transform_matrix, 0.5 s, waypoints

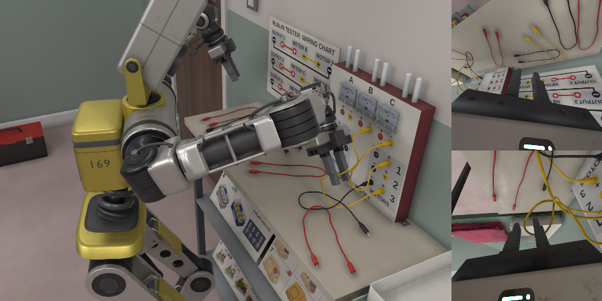R 495 -119 168, 23 -53 -82, 88 47 -5, 26. L 312 387 243, 44 -15 -88, 31 95 0, 23. Base. Camera 111 -972 798, 10 85 -52, 99 -13 -1
right matrix: -0.411 0.883 0.229 0.495 0.710 0.467 -0.527 -0.119 -0.572 -0.054 -0.818 0.168; gripper: 0.026
left matrix: -0.840 0.314 0.444 0.312 0.277 0.950 -0.147 0.387 -0.467 0.000 -0.884 0.243; gripper: 0.023
base: 0.000 0.000 0.000

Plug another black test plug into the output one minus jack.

right matrix: -0.189 0.974 0.121 0.539 0.797 0.224 -0.561 -0.120 -0.574 -0.009 -0.819 0.067
left matrix: -0.840 0.314 0.444 0.312 0.277 0.950 -0.148 0.387 -0.468 -0.001 -0.884 0.244
